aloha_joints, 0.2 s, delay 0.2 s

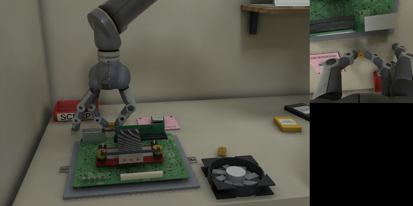R joints -12 59 -14 66 -3 66 -52, 758 57 39, 1 1 -100, 86 51 2, 16, tips 0 -22 175, 30 95 176, 0 17 177, -30 103 173. Torso joints 764. Base. Camera 202 707 398, 50 -80 -34, -85 -53 0
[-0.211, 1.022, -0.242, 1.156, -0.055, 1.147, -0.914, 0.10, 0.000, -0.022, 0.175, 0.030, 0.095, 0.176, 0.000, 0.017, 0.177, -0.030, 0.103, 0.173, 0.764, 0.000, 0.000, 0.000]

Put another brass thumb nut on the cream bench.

[-0.210, 1.025, -0.240, 1.159, -0.051, 1.137, -0.910, 0.01, 0.000, -0.009, 0.171, 0.030, 0.095, 0.176, 0.000, -0.002, 0.169, -0.030, 0.108, 0.170, 0.764, 0.000, 0.000, 0.000]
